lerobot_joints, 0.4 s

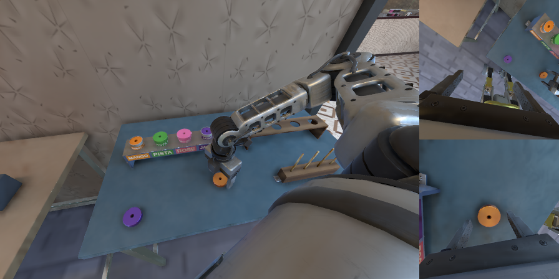R joints 86 63 -116 129 -111 69 -25, 305 -232 34, 0 0 -100, -99 -10 0, 77. L joints 130 49 -101 112 122 -99 63, 357 188 351, 0 0 -100, 0 -100 0, 110. Torso joints 439. Base. Head -35 46. Camera 106 -46 493, 57 -40 -72, -57 -82 0
{"right_j1.pos": 85.7, "right_j2.pos": 62.6, "right_j3.pos": -115.6, "right_j4.pos": 129.4, "right_j5.pos": -111.2, "right_j6.pos": 69.1, "right_j7.pos": -24.7, "right_grip.pos": 70, "left_j1.pos": 130.3, "left_j2.pos": 48.7, "left_j3.pos": -100.9, "left_j4.pos": 111.8, "left_j5.pos": 121.8, "left_j6.pos": -98.6, "left_j7.pos": 63.1, "left_grip.pos": 100, "t1.pos": 439.0, "forward.pos": 0.0, "left.pos": 0.0, "turn_left.pos": 0.0, "pan.pos": -35.1, "tilt.pos": 45.9}

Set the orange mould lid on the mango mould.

{"right_j1.pos": 84.1, "right_j2.pos": 60.9, "right_j3.pos": -118.0, "right_j4.pos": 127.2, "right_j5.pos": -113.7, "right_j6.pos": 66.3, "right_j7.pos": -23.8, "right_grip.pos": 34, "left_j1.pos": 130.2, "left_j2.pos": 48.7, "left_j3.pos": -101.0, "left_j4.pos": 112.0, "left_j5.pos": 121.7, "left_j6.pos": -98.4, "left_j7.pos": 63.1, "left_grip.pos": 100, "t1.pos": 440.2, "forward.pos": -0.1, "left.pos": 0.0, "turn_left.pos": 0.0, "pan.pos": -35.0, "tilt.pos": 45.9}
